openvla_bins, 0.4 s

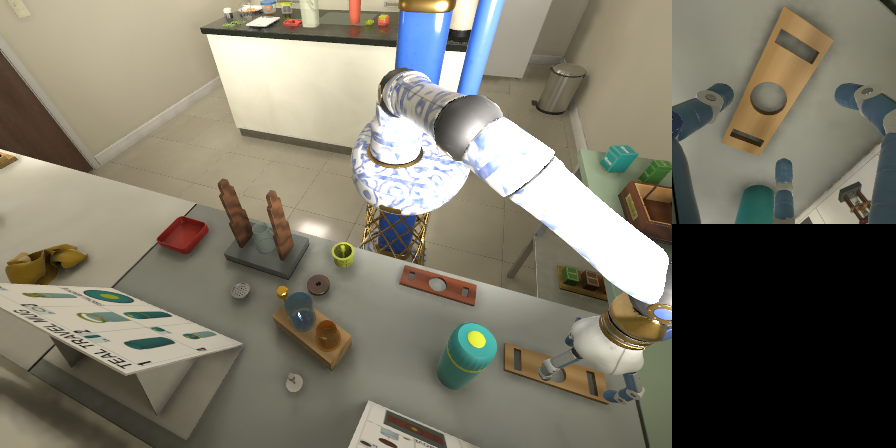R 439 265 553, 9 71 70, -37 68 -64, 94, tips 0 -55 147, 48 28 146, -47 27 147. Base. Camera 679, -5 -68 -73

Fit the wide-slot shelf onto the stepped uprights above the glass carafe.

127 137 138 134 123 130 168 128 128 128 128 128 128 128 128 128 128 128 128
